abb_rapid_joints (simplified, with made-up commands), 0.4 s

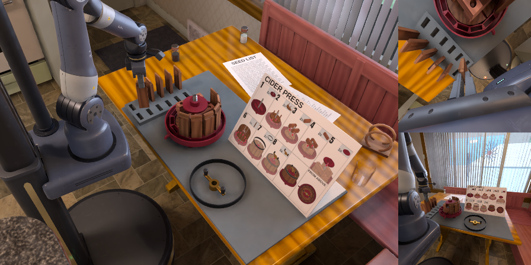R joints -31 16 117 0 46 51, 312 156 949, 0 0 -100, -34 -94 0, 7. Torso joints 513. Base. Camera -15 -916 1862, 32 60 -73, 88 -48 0
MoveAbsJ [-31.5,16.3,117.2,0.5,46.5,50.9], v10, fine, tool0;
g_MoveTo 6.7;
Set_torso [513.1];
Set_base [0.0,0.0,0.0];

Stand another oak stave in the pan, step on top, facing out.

MoveAbsJ [-22.7,15.3,117.2,0.5,48.0,7.4], v150, fine, tool0;
g_MoveTo 0.0;
Set_base [-0.2,0.0,0.0];
